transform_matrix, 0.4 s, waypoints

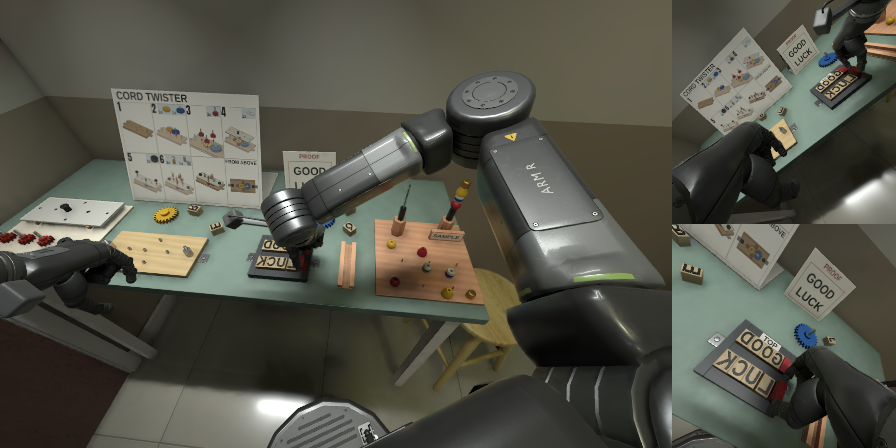R 429 -70 50, -14 8 -99, 89 -42 -16, 14, tips 15 27 124, 15 67 125, 6 45 63, -10 43 56, -22 42 51. L 397 241 145, 0 0 -100, -88 48 0, 24, tips 16 -20 124, 16 -73 125, 6 -43 74, -10 -40 66, -21 -39 59. Base. Head -20 45. Camera 82 -27 526, 64 -25 -73, -35 -94 1
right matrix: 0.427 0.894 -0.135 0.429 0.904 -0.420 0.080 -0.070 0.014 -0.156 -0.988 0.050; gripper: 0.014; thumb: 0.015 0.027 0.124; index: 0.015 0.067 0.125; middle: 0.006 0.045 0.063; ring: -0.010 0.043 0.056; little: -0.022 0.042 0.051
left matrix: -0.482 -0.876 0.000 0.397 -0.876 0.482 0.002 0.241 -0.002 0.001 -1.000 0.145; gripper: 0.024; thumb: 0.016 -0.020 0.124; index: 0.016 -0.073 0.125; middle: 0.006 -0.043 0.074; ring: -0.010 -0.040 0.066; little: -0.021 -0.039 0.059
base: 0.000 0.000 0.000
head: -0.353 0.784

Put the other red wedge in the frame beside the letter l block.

right matrix: 0.426 0.900 -0.091 0.432 0.905 -0.422 0.056 -0.070 0.013 -0.106 -0.994 0.041; gripper: 0.000; thumb: 0.020 0.066 0.106; index: 0.023 0.028 0.106; little: -0.021 0.041 0.052
left matrix: -0.482 -0.876 -0.001 0.397 -0.876 0.482 0.002 0.241 -0.001 0.001 -1.000 0.145; index: 0.015 -0.073 0.125
head: -0.351 0.784
